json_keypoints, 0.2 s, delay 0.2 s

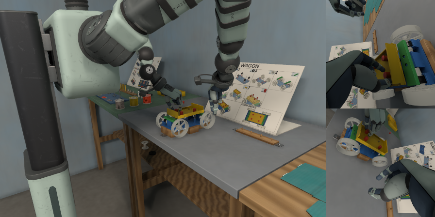R 422 -200 142, 0 1 -100, 55 84 0, 13, tips 12 21 105, 13 57 105, 5 37 62, -9 34 55. L 416 18 97, 32 14 -93, -50 87 -4, 11, tips 12 -23 105, 13 -56 106, 5 -36 60, -9 -34 54. Base. Camera -120 -728 374, 51 81 -28, 84 -54 -4
{"right": {"points": [422.0, -200.6, 262.1, 412.5, -213.6, 142.0, 430.6, -186.0, 142.1], "thumb": [12.4, 21.3, 104.7], "index": [13.0, 57.2, 105.3], "middle": [5.2, 36.8, 61.9], "ring": [-8.5, 33.7, 55.1]}, "left": {"points": [377.3, 0.9, 209.2, 408.6, 31.5, 96.5, 423.8, 4.9, 97.6], "thumb": [12.5, -23.0, 104.8], "index": [12.6, -56.3, 105.9], "middle": [5.0, -36.2, 59.8], "ring": [-8.7, -34.1, 53.7]}, "base": [0.0, 0.0, 0.000]}

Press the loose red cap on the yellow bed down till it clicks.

{"right": {"points": [422.0, -200.4, 262.1, 412.4, -213.5, 142.1, 430.6, -186.0, 142.1], "thumb": [12.1, 21.4, 104.6], "index": [12.5, 56.6, 105.5], "middle": [5.2, 36.8, 62.0], "ring": [-8.5, 33.7, 54.8]}, "left": {"points": [376.8, 1.1, 221.9, 408.2, 31.5, 109.1, 423.2, 5.3, 110.3], "thumb": [12.5, -23.1, 104.8], "index": [12.6, -55.3, 105.9], "middle": [5.0, -36.2, 61.5], "ring": [-8.7, -34.1, 55.1]}, "base": [0.0, 0.1, 0.000]}
